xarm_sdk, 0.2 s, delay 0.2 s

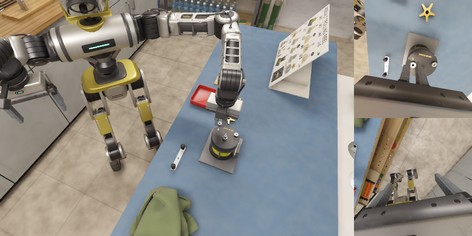R 344 -211 309, 0 0 -100, 0 -100 0, 110. L 483 328 153, 0 0 -100, 70 72 0, 14. Base. Camera 862 25 793, -57 21 -79, 36 93 -2
right.set_servo_cartesian([343.7, -211.1, 308.9, -180.0, 0.0, 0.0])
right.set_gripper_position(850)
left.set_servo_cartesian([483.2, 327.8, 153.4, 180.0, 0.2, 135.7])
left.set_gripper_position(107)
base.move(0.0, 0.0, 0.0)

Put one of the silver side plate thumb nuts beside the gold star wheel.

left.set_servo_cartesian([457.7, 354.5, 182.6, 180.1, 0.0, 123.7])
left.set_gripper_position(69)
base.move(0.1, 0.0, 0.0)
